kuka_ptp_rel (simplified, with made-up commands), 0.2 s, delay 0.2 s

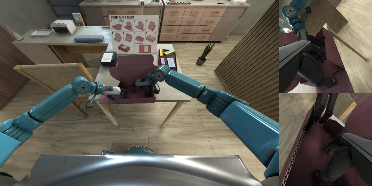R joints 60 21 -67 81 66 -55 -21, 516 -9 797, 1 0 -100, 34 94 1, 61, tips 16 11 124, 21 87 125, 4 87 125. L joints 37 45 -45 110 73 -53 -42, 453 127 826, 19 -14 -97, -20 96 -17, 57, tips 15 -11 125, 21 -82 125, 4 -83 126. Torso joints 279. Base. Head 0 56. Camera 148 0 1323, 56 0 -83, 0 -100 0

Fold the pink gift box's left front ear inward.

R: GRIP(65.1)
L: PTP_REL {A1 0.94, A2 1.08, A3 0.96, A4 1.56, A5 0.91, A6 -1.16, A7 1.20}
L: GRIP(57.7)
